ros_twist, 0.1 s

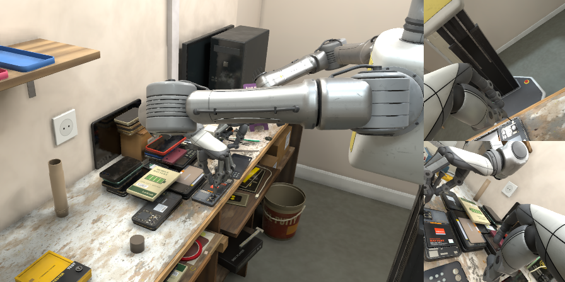R 529 -111 88, 30 30 -91, 64 64 42, 12, tips 16 31 122, 18 71 124, 7 47 80, -11 44 71. L 469 83 80, -13 3 -99, 99 5 -13, 0, tips 17 -43 133, 26 -59 136, 6 -60 136, -11 -72 132. Camera 80 967 710, 37 -81 -46, -90 -44 5

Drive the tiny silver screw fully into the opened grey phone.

right_twist: {linear: {x: 0.000, y: 0.000, z: 0.000}, angular: {x: 0.00, y: 0.00, z: 0.00}}
right_gripper: {position: 0.012}
right_thumb: {thumb_x: 0.000, thumb_y: 0.000, thumb_z: 0.000}
right_index: {index_x: 0.000, index_y: 0.000, index_z: 0.000}
right_middle: {middle_x: 0.000, middle_y: 0.000, middle_z: 0.000}
right_ring: {ring_x: 0.000, ring_y: 0.000, ring_z: 0.000}
left_twist: {linear: {x: 0.000, y: -0.005, z: -0.001}, angular: {x: 0.00, y: 0.02, z: -0.79}}
left_gripper: {position: 0.000}
left_thumb: {thumb_x: 0.000, thumb_y: 0.000, thumb_z: 0.000}
left_index: {index_x: 0.000, index_y: 0.000, index_z: 0.000}
left_middle: {middle_x: 0.000, middle_y: 0.000, middle_z: 0.000}
left_ring: {ring_x: 0.000, ring_y: 0.000, ring_z: 0.000}
